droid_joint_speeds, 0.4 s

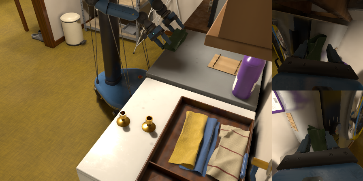R joints -21 -28 104 -31 -32 -49, 405 -159 866, 77 0 -64, -64 0 -77, 50. L joints -43 -20 100 -44 -48 -27, 412 65 869, 77 -1 -64, 64 -1 77, 64. Torso joints 795. Base. Camera 805 -1367 1610, -34 66 -67, 89 45 0

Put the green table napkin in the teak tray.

[0.00, 0.00, 0.01, 0.00, 0.00, 0.00, 0.54, -0.02, -0.01, 0.00, -0.02, -0.01, 0.03, 0.39, 0.000, 0.000, 0.000, 0.000]
